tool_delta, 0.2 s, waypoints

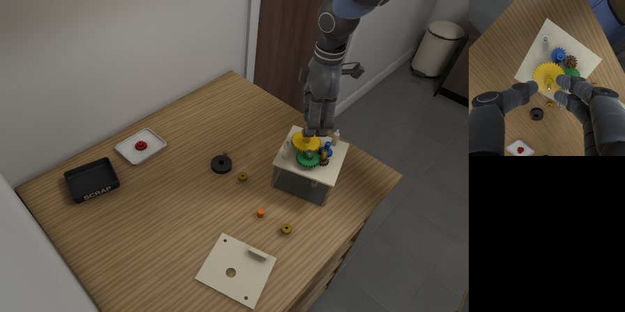R 200 562 620, 0 100 0, 6 0 -100, 27, tips 0 -26 176, 15 24 178, -15 24 178. Base. Camera 754, 2 74 67, 100 -3 0

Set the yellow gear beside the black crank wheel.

R499500525500500500501t500500500i500500500m500500500 B500500500
